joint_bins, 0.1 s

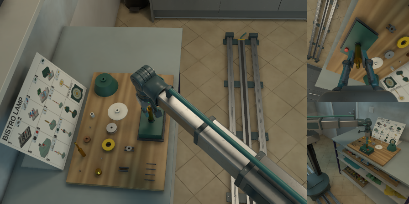R joints -49 90 148 153 0 -90 -167, 553 573 146, 0 0 -100, -59 81 0, 20. Torso joints 707. Base. Camera -57 397 1218, 52 13 -85, 12 -99 -8

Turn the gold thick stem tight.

128 128 128 128 128 128 128 26 128 128 128 128
